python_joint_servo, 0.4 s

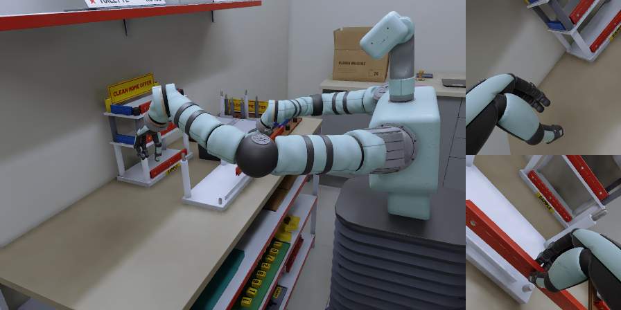R joints 76 37 -59 106 80 -114 114, 525 -43 973, 1 0 -100, 100 -1 1, 6, tips 13 29 104, 18 48 105, 3 49 105. L joints 86 66 -54 67 104 -83 37, 662 343 1113, 1 1 -100, -99 13 -1, 32, tips 13 -17 105, 17 -61 105, 3 -62 106. Torso joints 243. Base. Camera 42 1056 1507, 41 -82 -40, -90 -43 -5
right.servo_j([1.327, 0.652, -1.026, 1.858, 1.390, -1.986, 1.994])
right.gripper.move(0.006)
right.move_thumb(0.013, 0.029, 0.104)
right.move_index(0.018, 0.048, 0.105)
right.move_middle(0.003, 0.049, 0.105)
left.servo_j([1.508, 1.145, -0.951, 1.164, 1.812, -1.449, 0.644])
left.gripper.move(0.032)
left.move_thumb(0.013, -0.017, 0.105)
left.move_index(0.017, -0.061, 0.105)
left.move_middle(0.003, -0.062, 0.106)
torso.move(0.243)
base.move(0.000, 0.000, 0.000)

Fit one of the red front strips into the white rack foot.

right.servo_j([1.419, 0.393, -1.094, 1.651, 1.332, -2.010, 2.089])
right.gripper.move(0.000)
right.move_thumb(0.014, 0.038, 0.102)
right.move_index(0.017, 0.042, 0.103)
right.move_middle(0.003, 0.047, 0.105)
left.servo_j([1.507, 1.145, -0.951, 1.165, 1.813, -1.449, 0.645])
